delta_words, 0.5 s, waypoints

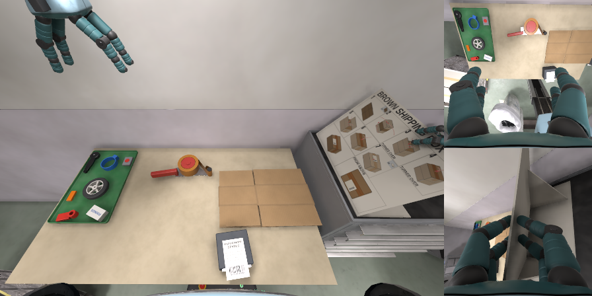R 627 376 358, -54 52 66, 76 65 10, 1, tips 18 -11 131, 19 6 129, -19 7 130, -19 -10 131. L -273 147 363, 0 100 0, 100 0 0, 112, tips 19 66 131, 19 -66 131, -19 -66 131, -19 66 131. Base. Head 0 50. Camera 753, 0 76 65, 100 0 0

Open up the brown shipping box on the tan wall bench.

R left 1 up 1 near 1 tipaway 0 open 31t500487500i500519501m500517500r500486500 L left 1 near 1 tipaway 0 B500500500
